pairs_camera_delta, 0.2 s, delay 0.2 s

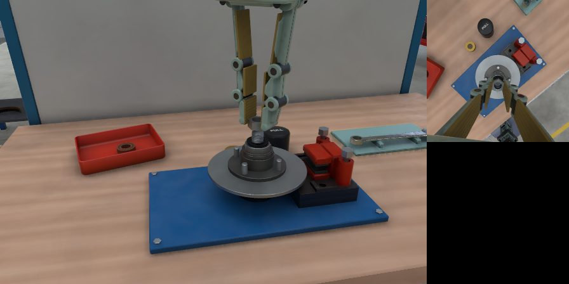R 72 -50 560, 2 90 44, 75 28 -60, 28. Camera 372, -3 -90 -44

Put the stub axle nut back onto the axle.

position x=+0 y=+13 z=+7 rotation rx=+0.3 ry=+0.2 rz=-0.3 grip=-28
